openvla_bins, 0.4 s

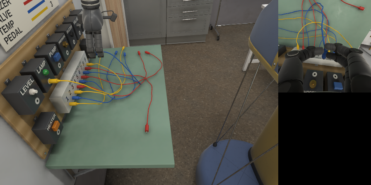R -166 -156 725, -2 75 66, 10 66 -74, 2, tips 0 -13 159, 15 9 160, -15 14 161. Base. Camera 1410, -9 -73 -67

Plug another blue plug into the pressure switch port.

83 123 141 130 143 143 0 128 128 128 128 128 128 128 128 128 128 128 128
